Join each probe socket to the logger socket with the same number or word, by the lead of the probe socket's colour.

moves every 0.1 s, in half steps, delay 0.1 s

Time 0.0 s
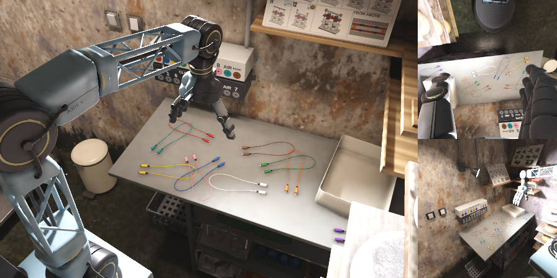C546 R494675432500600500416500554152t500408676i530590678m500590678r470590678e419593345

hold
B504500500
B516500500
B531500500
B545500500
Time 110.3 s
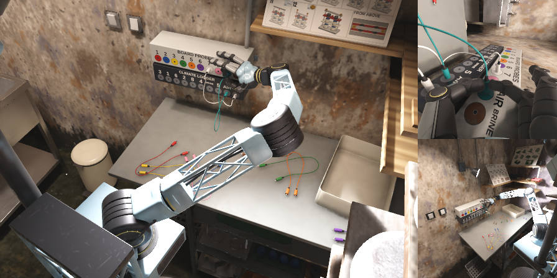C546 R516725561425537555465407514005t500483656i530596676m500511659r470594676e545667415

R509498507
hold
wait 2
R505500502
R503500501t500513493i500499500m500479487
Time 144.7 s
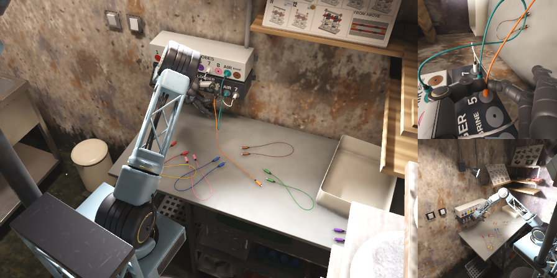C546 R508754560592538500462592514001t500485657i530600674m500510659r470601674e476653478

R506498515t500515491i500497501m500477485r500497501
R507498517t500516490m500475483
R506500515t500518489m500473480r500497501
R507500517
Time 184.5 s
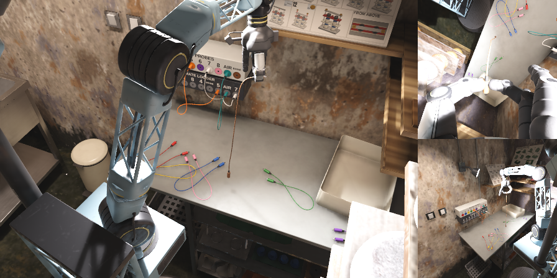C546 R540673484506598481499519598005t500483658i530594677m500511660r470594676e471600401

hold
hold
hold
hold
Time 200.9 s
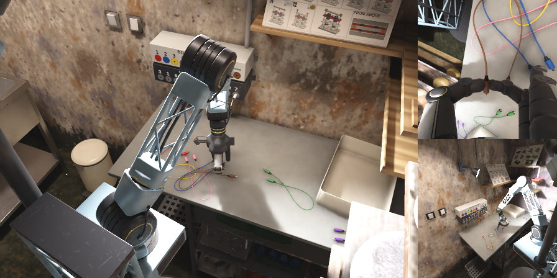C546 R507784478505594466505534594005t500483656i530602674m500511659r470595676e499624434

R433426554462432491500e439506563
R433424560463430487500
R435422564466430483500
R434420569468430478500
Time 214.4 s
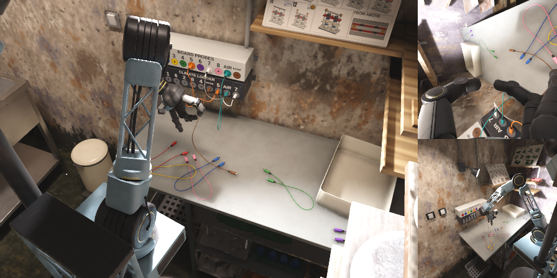C546 R490737503573562471451576541024t500475658i530625657m500523660r470625657e461613442

R574572415527556530500e563492452
R574574420530558527500e560494451
R574576426534560526500e562498450
R577576444537560522500e565502453
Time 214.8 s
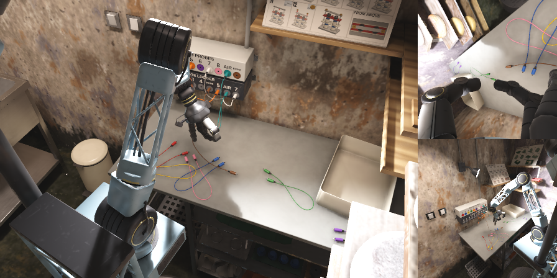C546 R504753485543581461461556573024t500475658i530625657m500523660r470625657e474612433

R576572459539560517500
R574572486541560512500
R567570512544560509500
R554564545545556504500
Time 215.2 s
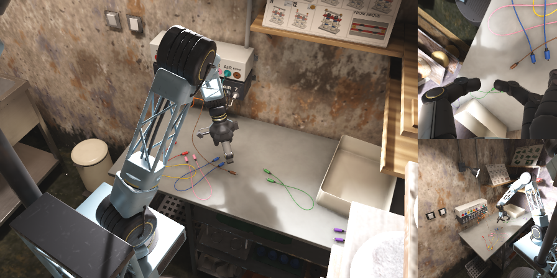C546 R519769477517594472493530595024t500475658i530625657m500523660r470625657e488614426

R540558568543550500500
R521550571534536500500
R508546555523524499500
R502542532514510499500
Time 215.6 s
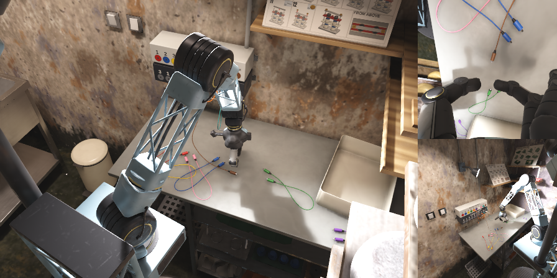C546 R528782488509599495529502596024t500475658i530625657m500523660r470625657e497620428

R499538513
R497524503
hold
hold
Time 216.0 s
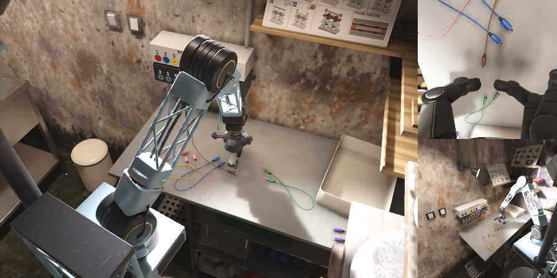C546 R528790493509600500533497594024t500475658i530625657m500523660r470625657e499624432

R499498498500500500500
R498502501500502500500
R491514499501508504500
R483532500503512507500
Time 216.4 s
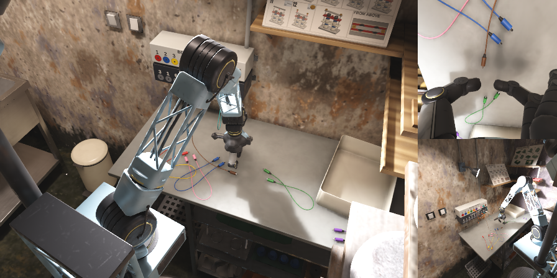C546 R528790492509600501534496594024t500475658i530625657m500523660r470625657e499624433

R478554500504516509500
R478566500504518509500
R485568499503512507500
R492560501501506504500
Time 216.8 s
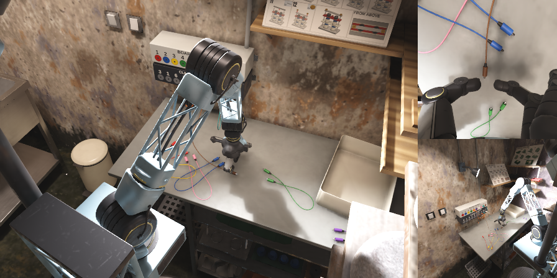C546 R524800492504600502544497590024t500475658i530625657m500523660r470625657e503629437

R497548499501502502500e521534522
R500534500
R502524499
R500518500
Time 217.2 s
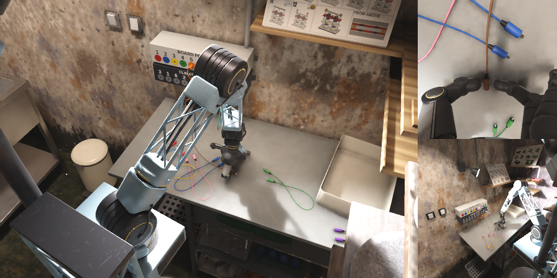C546 R523810492502600502547497588024t500475658i530625657m500523660r470625657e508637442

hold
hold
Rt500500501m500499500
Rt500503501m500495500
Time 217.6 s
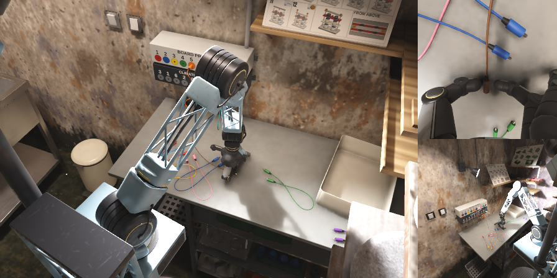C546 R523812492501600502547497588024t500476657i530625657m500523660r470625657e508638443

hold
Rt500504500m500495500
Rt500503500m500495500
Rt500503500m500495500
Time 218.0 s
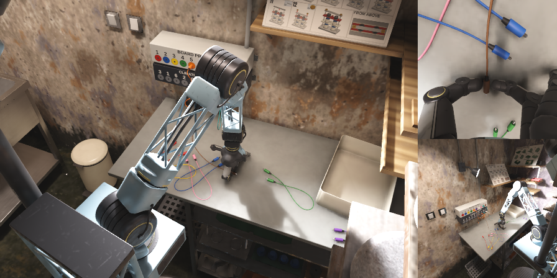C546 R523812492501600502547497588016t500479657i530625657m500518660r470625657e508638443

R500502500t500503501m500495500
Rt500503501m500495500
Rt500499501m500499500
Rt500505497i500497503m500490494r500497503
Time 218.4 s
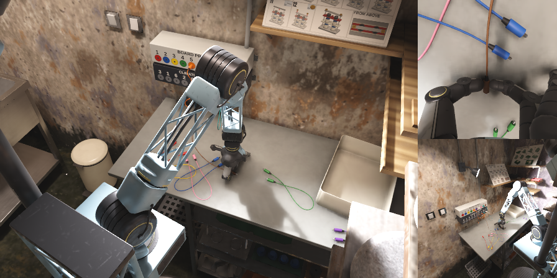C546 R523812492502600502547497588009t500481657i530625657m500513660r470625657e508638443

Rt500512493i500493506m500479486r500494505
Rt500517490i500493506m500473480r500493506
Ri500492506m500475482r500492506
Rt500518490i500492506m500474482r500492506
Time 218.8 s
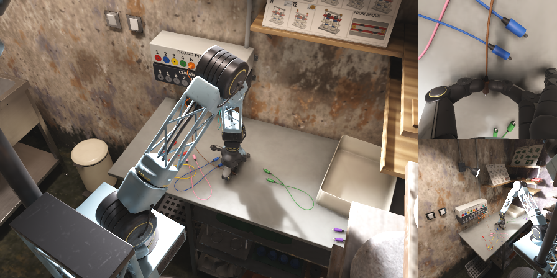C546 R523812492502600502547497588005t500482656i530619662m500511658r470619662e508638443

Ri500492506r500492506
Ri500492505r500492505
Ri500492505m500473482r500492505
R499500498i500492505r500492505
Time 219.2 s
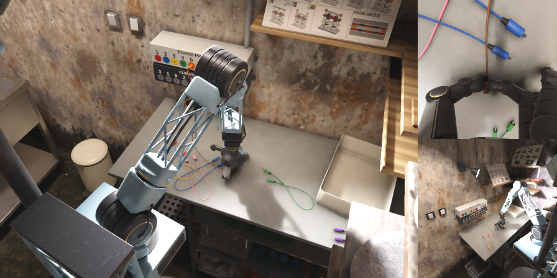C546 R523812493502600503547496588005t500483656i530613666m500511659r470613666e508638443

R499492496i500492505r500492505
R499482496
R499466498i500492505r500492505
R502450499499498503500i500492505r500492505
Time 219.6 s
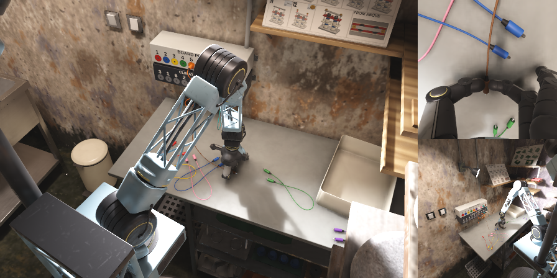C546 R523810492502600503546496588005t500483657i530606671m500511659r470605671e507636442

R511432485500484504500i500491504r500491504e499460442
R521420466498468507500e501452425
R526418458500458511500e501454420
R526424458501454513500i500498501r500498501e501462425
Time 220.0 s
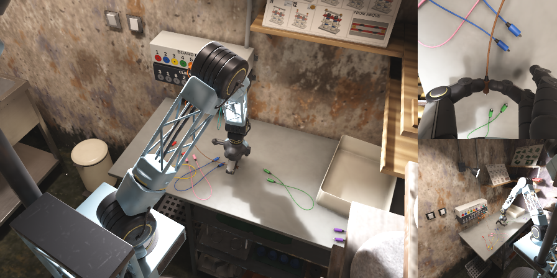C546 R525795488498600503533498594005t500483657i530596675m500511659r470596675e506628431

R525426458501450513500e503468426
R522416462500446511500e505470419
R520404469500442511500
R516392485504438509500
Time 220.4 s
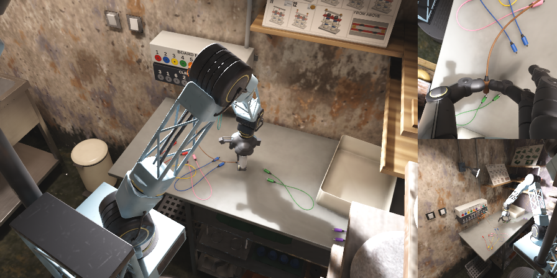C546 R530778480490599501496498600005t500483657i530595676m500511659r470594676e506620415

R507382506511432511500
R493380533521434511500
R485386555530442512500
R479396573541452516500
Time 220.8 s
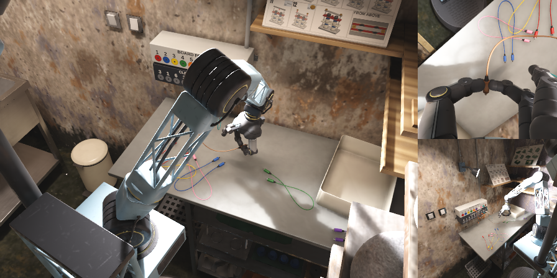C546 R530754483482598506452486587005t500483657i530595676m500511659r470594676e504614399

R476406582545458523500e551526433
R473418584551466532500e575546439
R471426586553474537500e575552460
R470434587555478543500e571556483
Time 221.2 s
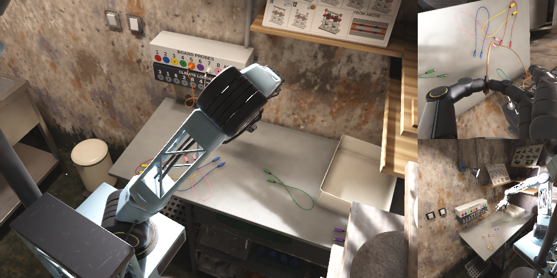C546 R524735500462588529436452561005t500483657i530595676m500511659r470594676e511618387

R467442586555482547500e577568500
R470452583553482552500e586582516
R472458582550482556500e587592537
R487478587539486545500e578594558
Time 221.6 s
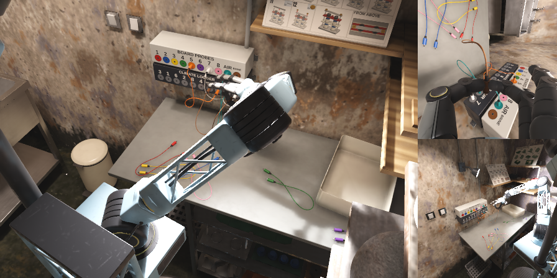C546 R517722518432556548452417528005t500483657i530595676m500511659r470594676e525630387

R512512596521494526500e561588575
R528530594
R530528583
R525516563
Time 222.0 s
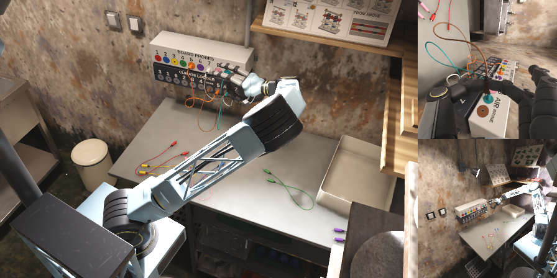C546 R519724537422537550465407515005t500483657i530595676m500511659r470594676e538647401

R518508547
R512504530
R505502513
hold
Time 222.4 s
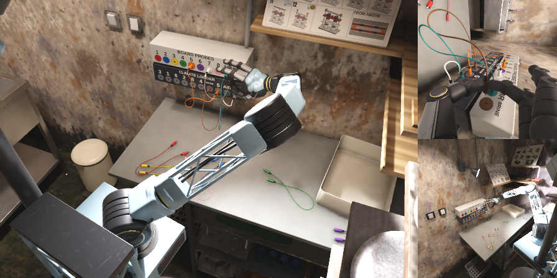C546 R523725546422537551466407515005t500483657i530595676m500511659r470594676e540654410

hold
hold
R506498515502500499500
R513496527
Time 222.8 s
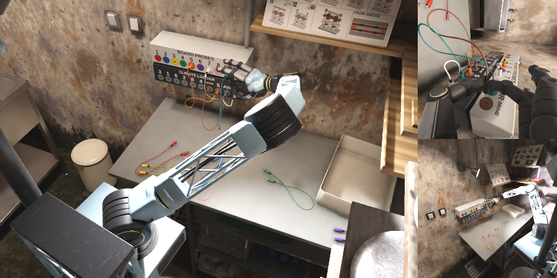C546 R523725546422537551465407515005t500483657i530595676m500511659r470594676e540654410

R513498534502500499500
R510500531
R505500524
R503502518
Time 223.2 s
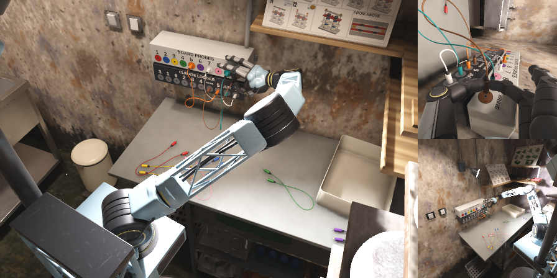C546 R525725552422537551465407514005t500483657i530595676m500511659r470594676e540657415

R499502513
R497502510
R497502510
R497502510
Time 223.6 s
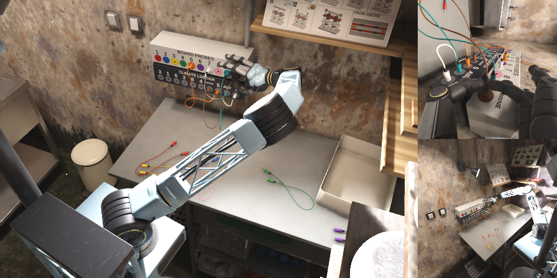C546 R525725555423537552465407514005t500483657i530595676m500511659r470594676e540659418

R499500509
R503498507
R507498506502502499500
R509498507502504499500
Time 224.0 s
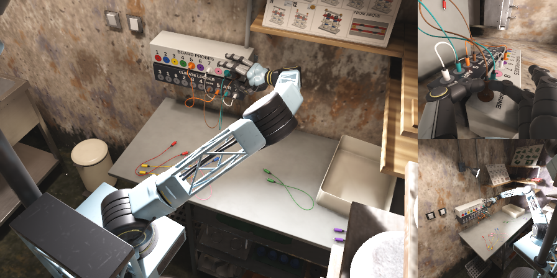C546 R525726556423537552465407514005t500483657i530595676m500511659r470594676e540660419

R511496506502506499500
R511496506502506499500
R511496506
hold
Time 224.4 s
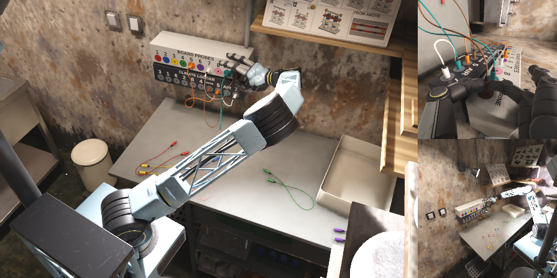C546 R526725557425536555465407514005t500483657i530595676m500511659r470594676e541659418

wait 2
R503500503
R501500502t500513492m500479487
Rt500505497m500492496
R501500502t500499500m500499500
